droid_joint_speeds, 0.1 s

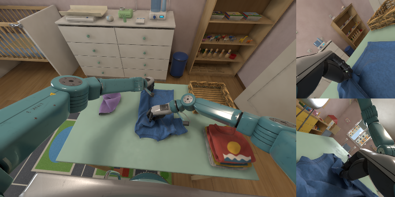R joints 57 27 -83 77 124 -40 -84, 428 16 819, -3 41 -91, -8 91 41, 0, tips 15 38 125, 22 49 125, 6 49 126. L joints 75 9 -106 52 32 -26 68, 654 35 813, 20 -8 -98, -92 34 -21, 0, tips 15 -38 125, 26 -47 124, 4 -48 126. Torso joints 330. Base. Camera 135 7 1378, 61 5 -79, 9 -100 0

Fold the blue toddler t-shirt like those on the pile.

[-0.03, 0.02, 0.01, 0.00, 0.00, -0.01, -0.04, 1.00, 0.000, 0.000, 0.000, 0.000, 0.000, 0.000, 0.000, 0.000, 0.000, 0.01, -0.08, -0.05, -0.10, 0.09, -0.03, -0.08, 1.00, 0.000, 0.000, 0.000, 0.000, 0.000, 0.000, 0.000, 0.000, 0.000, 0.000, 0.000, 0.000, 0.00]
